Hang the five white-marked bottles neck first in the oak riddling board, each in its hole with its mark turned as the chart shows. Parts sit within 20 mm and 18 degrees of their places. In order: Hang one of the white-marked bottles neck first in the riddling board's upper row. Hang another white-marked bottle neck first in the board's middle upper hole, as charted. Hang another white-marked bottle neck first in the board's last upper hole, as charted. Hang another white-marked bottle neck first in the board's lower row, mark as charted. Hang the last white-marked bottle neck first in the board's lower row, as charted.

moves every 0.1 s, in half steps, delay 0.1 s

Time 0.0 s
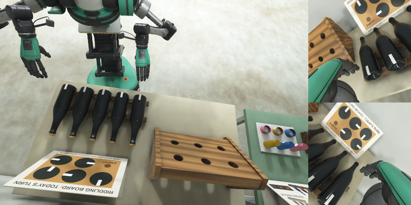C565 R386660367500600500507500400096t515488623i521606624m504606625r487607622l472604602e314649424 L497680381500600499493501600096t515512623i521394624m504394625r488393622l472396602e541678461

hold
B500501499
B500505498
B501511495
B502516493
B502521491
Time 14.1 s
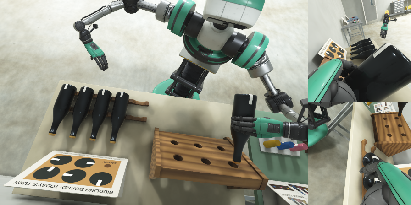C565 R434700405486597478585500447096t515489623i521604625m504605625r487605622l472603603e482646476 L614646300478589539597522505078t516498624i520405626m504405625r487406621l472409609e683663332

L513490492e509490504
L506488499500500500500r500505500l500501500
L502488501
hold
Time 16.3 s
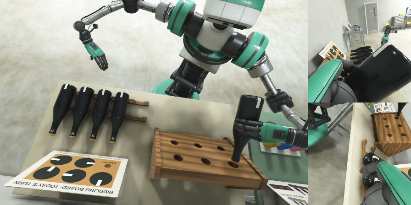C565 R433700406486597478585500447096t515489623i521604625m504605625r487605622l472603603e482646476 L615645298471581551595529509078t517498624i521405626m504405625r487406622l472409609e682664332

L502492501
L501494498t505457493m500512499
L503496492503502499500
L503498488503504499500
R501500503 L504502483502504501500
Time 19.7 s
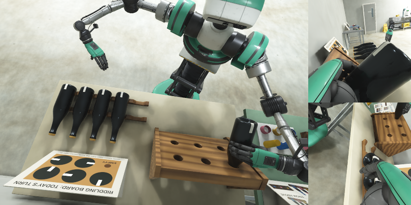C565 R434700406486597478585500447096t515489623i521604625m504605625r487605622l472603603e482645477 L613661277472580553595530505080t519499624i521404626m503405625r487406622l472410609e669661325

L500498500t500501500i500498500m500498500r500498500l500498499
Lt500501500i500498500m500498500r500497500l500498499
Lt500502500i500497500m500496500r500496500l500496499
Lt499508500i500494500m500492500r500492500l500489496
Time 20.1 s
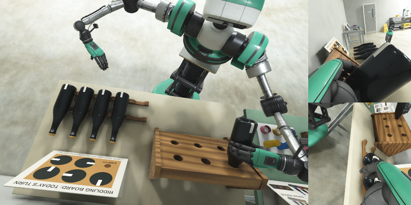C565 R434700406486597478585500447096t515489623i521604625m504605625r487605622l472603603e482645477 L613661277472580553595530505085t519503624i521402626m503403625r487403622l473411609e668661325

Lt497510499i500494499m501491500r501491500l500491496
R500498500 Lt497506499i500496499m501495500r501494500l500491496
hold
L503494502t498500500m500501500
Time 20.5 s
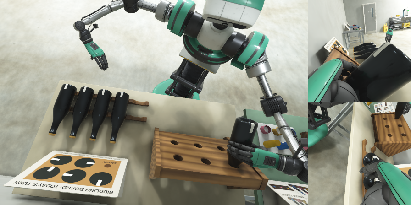C565 R434700406486597478585500447096t515489623i521604625m504605625r487605622l472603603e482646477 L613661277472580553595530505096t517512623i521395625m504394626r488394622l473401605e668661325

L505488503i500501500
L508472510t499499500
L510458521
L515436524500498500500i500499500e526478505
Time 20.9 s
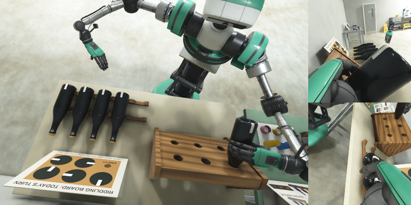C565 R433700406486597478585500447096t515489623i521604625m504605625r487605622l472603603e482646477 L614657279472580553595530505096t515511623i521396625m504395626r488394622l472398604e670660325

L520418516500494500500e523462501
L530402498493482500500e523454501
L539392481484466499500
L541398475482458498500
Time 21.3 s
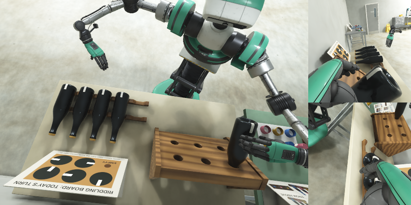C565 R433700406486597478585500447096t515489623i521604625m504605625r487605622l472603603e482646477 L619639280468582547595530513096t515511623i521395625m504395626r488394622l472398604e675651325

L534412475485464497500
L523434480489476498500
L509456487
L502478494498498499500
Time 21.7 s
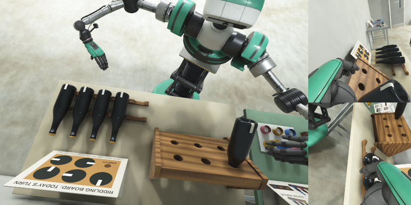C565 R434700406486597478585500447096t515489623i521604625m504605625r487605622l472603603e482646477 L625622274460587530590530532096t515511623i521395625m504395626r488394622l472398604e676643325

L499492497
hold
hold
hold
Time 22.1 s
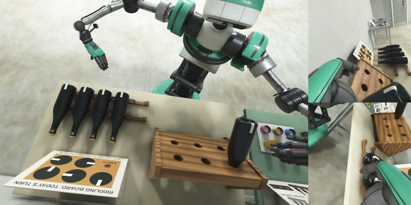C565 R434700406486597478585500447096t515489623i521604625m504605625r487605622l472603603e482646477 L625620274461587530590530531096t515511623i521395625m504395626r488394622l472398604e675643325

hold
hold
R499498497 L501500498
hold
R500500500 L500500500
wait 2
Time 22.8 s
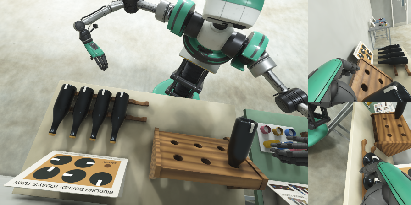C565 R433700406486597478585500447096t515489623i521604625m504605625r487605622l472603603e482646476 L625621274461587530590530531096t515511623i521395625m504395626r488394622l472398604e675643325

B501497503
B502489509
B505478518
B508467527
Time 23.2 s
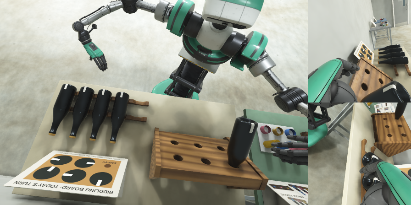C565 R431699402486597478586501449096t515489623i521604625m504605625r487605622l472603603e476646475 L626621275459587529589530534096t515511623i521395625m504395626r488394622l472398604e673643328

B511457536
B512449543
B514442548
B516438552
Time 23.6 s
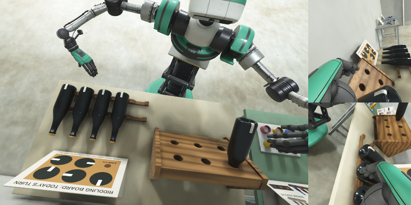C565 R414700388490597477592500460096t515489623i521604625m504605625r487605622l472603603e451646465 L623621285456587524584530544096t515511623i521395625m504395626r488394622l472398604e665643343

B517436554
B517435554
B517436553
B516440550
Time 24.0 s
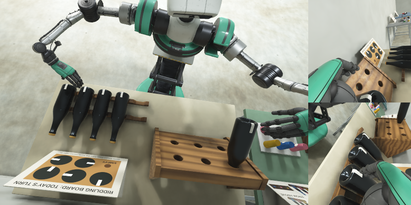C565 R396700365494597475597500475096t515489623i521604625m504605625r487605622l472603603e420646447 L618620297453587517576530557096t515511623i521395625m504395626r488394622l472398604e651643361

B514446545
B511454539
B509463532
B506473523
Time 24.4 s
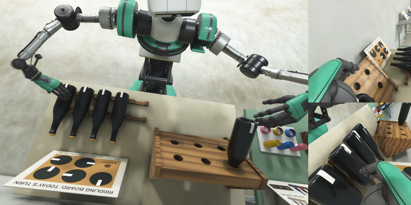C565 R385700346497597475599500487096t515489623i521604625m504605625r487605622l472603603e400646430 L614620305452587511569530566096t515511623i521395625m504395626r488394622l472398604e639643372

B503483513
hold
hold
hold
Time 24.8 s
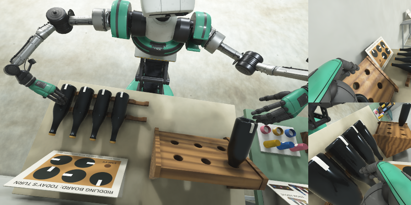C565 R383700343497597475599500489096t515489623i521604625m504605625r487605622l472603603e396646427 L613620307452587510567530567096t515511623i521395625m504395626r488394622l472398604e636643375

hold
hold
hold
hold
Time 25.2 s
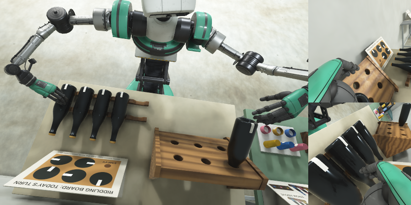C565 R383700342497597475599500489096t515489623i521604625m504605625r487605622l472603603e396646427 L613620307451587510567530567096t515511623i521395625m504395626r488394622l472398604e636643375

hold
hold
hold
R502510501
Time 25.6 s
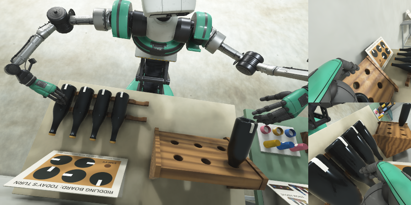C565 R383700343497597475599500489096t515489623i521604625m504605625r487605622l472603603e396646427 L613621307451587510567530567096t515511623i521395625m504395626r488394622l472398604e636643375

R505522503
R508540503
R509552504497500501500
R509560504
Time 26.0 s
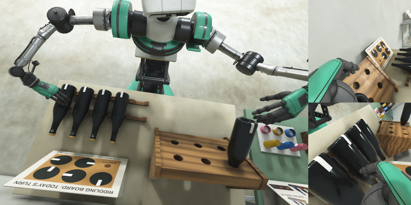C565 R385708343497597474599500489096t515489623i521604625m504605625r487605622l472603603e396646428 L613621307451587510567530567096t515511623i521395625m504395626r488394622l472398604e636643375

R505560503
R502554501
R499544502
R499530502
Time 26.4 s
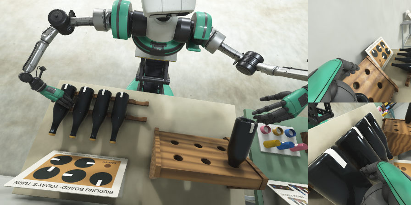C565 R385719343497596474599500489096t515489623i521604625m504605625r487605622l472603603e396649426 L613620307451587510567530567096t515511623i521395625m504395626r488394622l472398604e636643375

R502518501
R502508501
hold
Rm500503499
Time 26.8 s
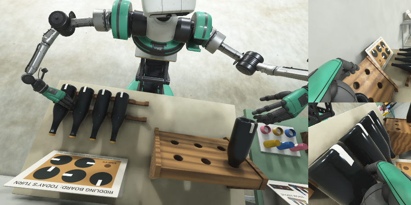C565 R385722343497596473599500489096t515489623i521605624m504602626r487605622l472603603e396650426 L613621307451587510567530567096t515511623i521395625m504395626r488394622l472398604e636643375

Ri500499500
Rt500506501m500499499r500497500
R500502500t500508501m500496500r500495500l500498501
R498506499t500507501m500495500r500495500
Rt499500500i500501500m500495500r500495500
Rt500499500m500495500r500495500
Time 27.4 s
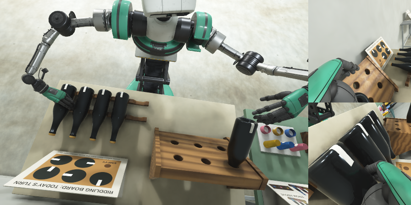C565 R386722343497596473599500489090t515495624i521604625m504597625r488600622l472601604e396650426 L613621307451587510567530567096t515511623i521395625m504395626r488394622l472398604e636643375

R498506499m500495500r500495500
R498506499m500499500r500495500l500503498
Rt500515502i500492502m500497500r500498500
Rt500531502i500484504m500494500l500502499
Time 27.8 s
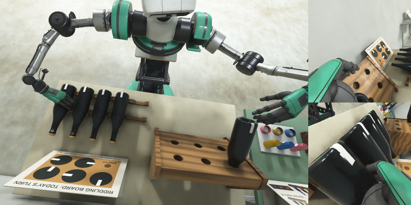C565 R386723343497596473599500489091t515494624i521605624m504594625r488594622l472603603e396651425 L613621307451587510567530567096t515511623i521395625m504395626r488394622l472398604e636643375

Rt501541499i500478505m500490500r500495500l500500501
hold
Rm500490499
Rr500497500l500498501
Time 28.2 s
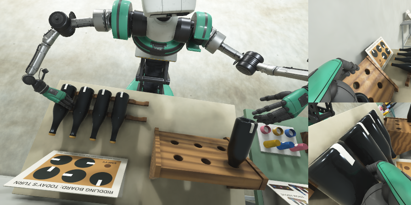C565 R386722343497596474599500489083t515499625i520601626m504593625r488594621l472602604e396651425 L613620307451587510567530567096t515511623i521395625m504395626r488394622l472398604e636643375

Rl500497501
R500494500
R500482500l500497501
R506464499l499497501
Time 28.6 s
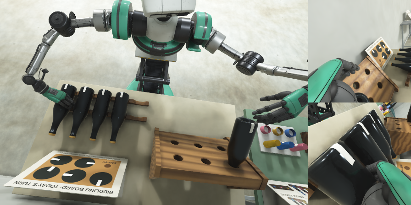C565 R386722343497597474599500489083t515500625i521601626m504593625r487594621l473596607e396650426 L613621306451587510567530567096t515511623i521395625m504395626r488394622l472398604e636643375

R514442497l499501500
R531418494
R548400493
R567396490499500497500t498537498r500498501
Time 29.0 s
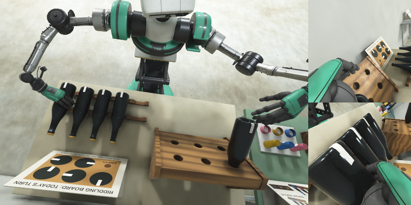C565 R389712342497596474599500489082t517499625i521600626m504593625r488594621l472595607e396645429 L612620306452587510568530567096t515511623i521395625m504395626r488394622l472398604e636643374

R584404486500500493500i499483503l500499500
R595412484502500487500r500496501
R600416483502500482500r501494500l500501500
R605422484504500479500
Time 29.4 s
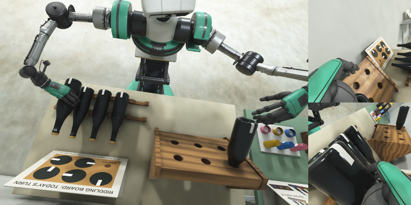C565 R407694338503597474599494489082t516499625i521600626m504593625r488594622l473592608e396642431 L613620306452587510568530567096t515511623i521395625m504395626r488394622l472398604e636643375

R606428482507500476500
R607432480509502472500r500496500l500499500
R610434480511502469500t498537498l499500500
R612438481511502469500
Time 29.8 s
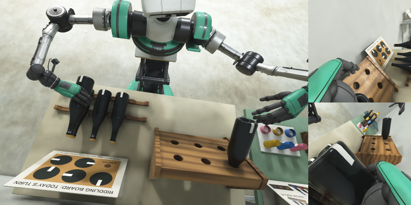C565 R431681334521596480596477487082t516499625i521600626m504593625r488593622l472594607e396647425 L613620306452587510568530567096t515511623i521395625m504395626r488394622l472398604e636643375

R612440481511504469500e507524461
R612444481511506469500e509524458
R612446481511506469500e511522455
R614448480511506469500e513524456
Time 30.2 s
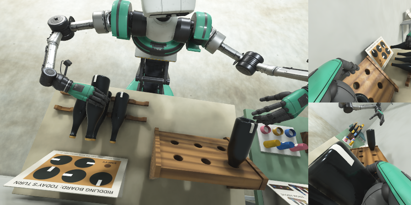C565 R455671329541590487588457482082t514499625i521600626m504593625r488594622l471595607e398653416 L613621306452587510568530567096t515511623i521395625m504395626r488394622l472398604e636643375

R614448480510508471500e517524453
R614452480512508472500e520526453
R614454480512510472500t502537499i500485503l501500500e522526450
R616456481510510471500e525526449
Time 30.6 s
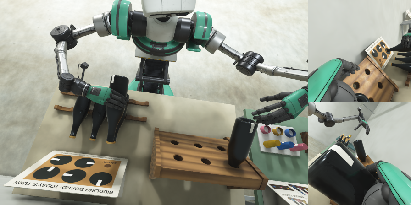C565 R480662325559580493576441473082t513499625i521599626m504592625r488593622l471595607e402658405 L613621306452587510568530567096t515511623i521395625m504395626r488394622l472398604e636643375

R617458480510512471500e530524448
R617458480512512472500t503539499i499485503r500499500e534520446
R617460480512514472500e538518444
R617464480511516473500e541514443
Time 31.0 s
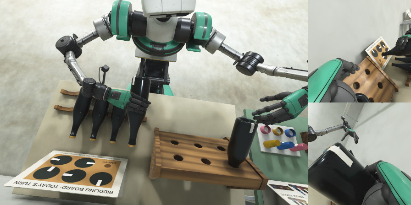C565 R506654320574567495560430461083t513498624i520599626m504592625r487593622l472595607e409663393 L613621306451587510568530567096t515511623i521395625m504395626r488394622l472398604e636643374

R617464480509516472500e545506444
R619466481510518471500e549496441
R619468481513520470500t505539499i500486503e551480438
R619470481511520469500e553454432
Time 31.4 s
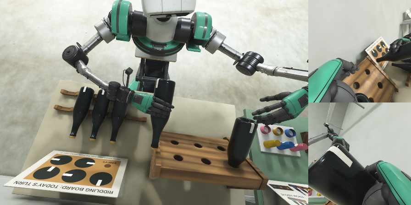C565 R529649315585553492543424450083t512498624i520599626m503592625r487593621l472595607e417664384 L613621306451587510568530567096t515511623i521395625m504395626r488394622l472398604e636642375

R619472481508522470500e562430429
R618478478506524473500t507539499m501492500e578430430
R617480477503524473500e598454436
R614486478501524477500
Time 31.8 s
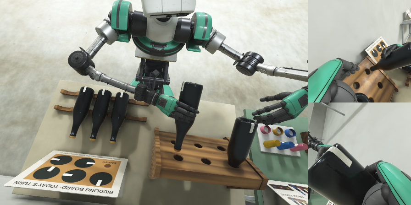C565 R558643309593531482514422439083t512497624i520599626m503591626r487593621l472595607e437653366 L613621306451587510567530567096t515511623i521395625m504395626r488394622l472398604e636643375

R607488480498520482500
R590494481496514488500
R569500484496510492500
R539506488t507540499i500487502
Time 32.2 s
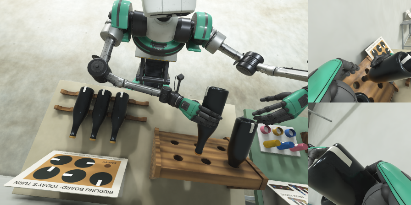C565 R580643304594519472497422438083t513497624i520599626m503591626r487593622l472595607e458657359 L614621306451587510567530567096t515511623i521395625m504395626r488394622l472398604e636643375

R516506494498504499500
R501500498
R497494501497502501500t508540499r500501500
R498492503
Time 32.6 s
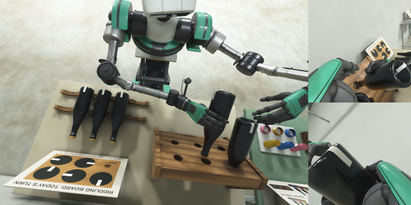C565 R584645302594518470495422438083t513497624i520600626m503591626r487593622l472595607e461659359 L613621306451587510567530567096t515511623i521395625m504395626r488394622l472398604e636643375

hold
Rm500494499r500499500
hold
R497490505
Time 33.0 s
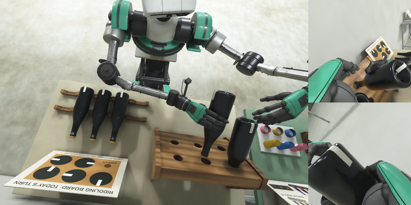C565 R584645302594518470495421439083t514497624i519600626m503590626r487593622l472595607e462659359 L613621306451587510567530567096t515511623i521395625m504395626r488394622l472398604e636643375

R496490507
Rr500501500
hold
hold
R497492501t506541499i500488503r500499500
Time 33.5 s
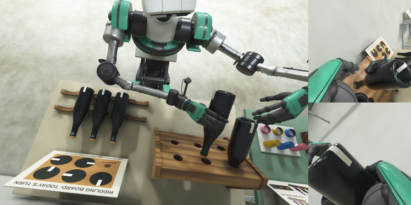C565 R584645303594518469495421439083t514497624i519600626m503590626r487593622l472595607e461659359 L613621306451587510567530567096t515511623i521395625m504395626r488394622l472398604e636643375

R497492498500498500500
R497494493499496497500
R498498489498496496500
R498500484496496495500
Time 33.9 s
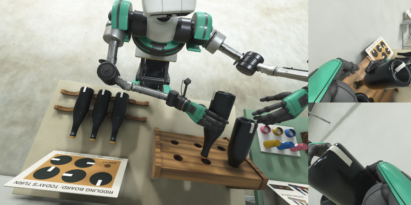C565 R584645301594516471495421439082t514498624i519599626m503591626r487593622l472595607e462661360 L613621306451587510567530567096t515511623i521395625m504395626r488394622l472398604e636643375

R497504479496496495500
R497512476
R495514472
R494518469e514496497
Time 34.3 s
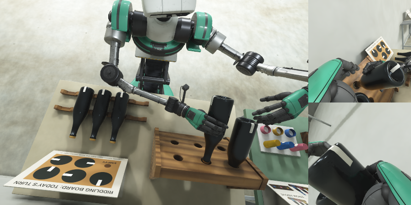C565 R584648296595513473494420440082t514498624i519599626m503591626r487593622l472595607e465664361 L613621306451587510567530567096t515511623i521395625m504395626r488394622l472398604e636643375

R492520468e515492496
R493518467e517492497
R492518466e519490496
R492518468e521490497
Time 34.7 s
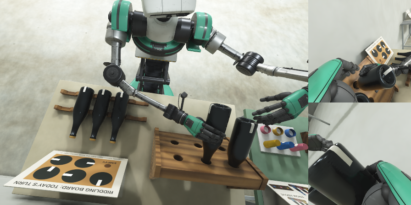C565 R583654288595513473494420440082t515498624i519599626m503591626r487593622l472595607e469663360 L613621306451587510567530567096t515511623i521395625m504395626r488394622l472398604e636643375

R495516472e523490498
R496510478e521492497
R495506482i502489502m501492499r500501500e516496498
R495502489e512496496
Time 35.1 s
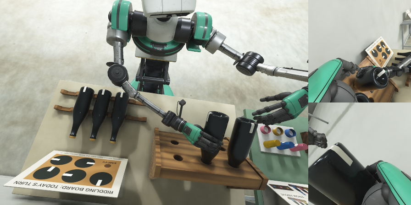C565 R582659282596513473494420440082t514498624i518599626m503591626r487593622l472595607e474662360 L613621306451587510567530567096t515511623i521395625m504395626r488394622l472398604e636643375

R496498495e507494497
Rt504540498r500498500
hold
hold
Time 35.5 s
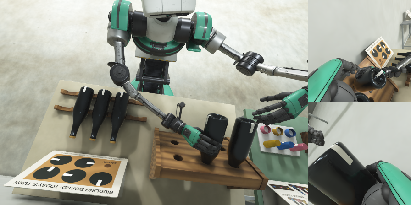C565 R582660281595513473494420440081t516499625i519597626m503592625r487593621l472595607e475661360 L613621306451587510567530567096t515511623i521395625m504395626r488394622l472398604e636643375

R497498501t502530501i501493502m501493500r500499500
Rt501510501i500497501m500498500r500500501
Rt500499500i500499500m500501500r500501500
Ri500498501r500502500l500501499
Rt500501501i501500500m500503500r500503499l500502499
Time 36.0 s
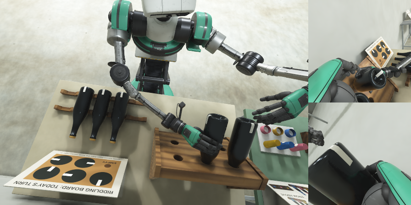C565 R582660281595513473494420441087t515493624i519599626m503592626r487594622l472595607e475661360 L613621306451587510567530567096t515511623i521395625m504395626r488394622l472398604e636643375

Rt501502501i500502499m500503500r500503500l500503499
Rt501499501i500504499m500508500r500507500l500505498
Rt501499500i501504499m500511500r500507500l500505497
Rt501499500i501504499r500507500l500504498
